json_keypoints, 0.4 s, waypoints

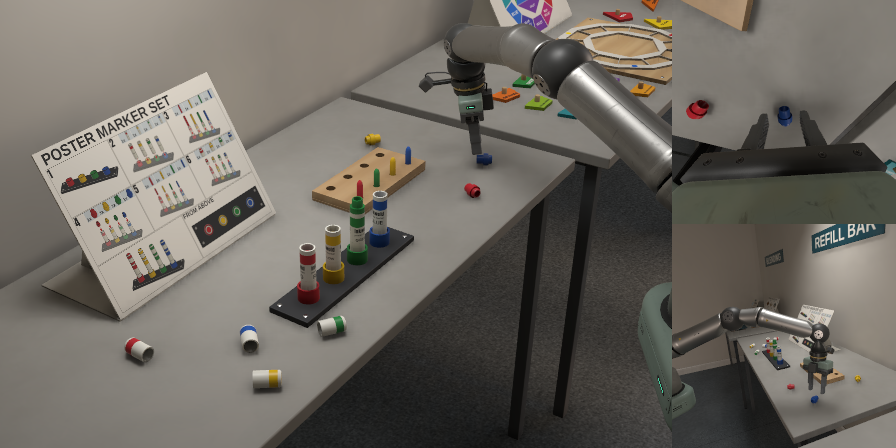R 382 -589 831, -17 1 -98, -3 -100 0, 45. Base. Camera 529 1259 1712, 7 -86 -51, -100 -7 -1
{"arm": {"points": [402.7, -589.8, 948.8, 382.8, -556.8, 830.6, 380.9, -621.5, 830.6]}, "base": [0.0, 0.0, 0.000]}

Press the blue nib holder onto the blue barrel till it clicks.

{"arm": {"points": [400.0, -590.1, 936.3, 380.4, -557.0, 818.1, 378.5, -621.7, 818.1]}, "base": [-0.1, 0.0, 0.000]}
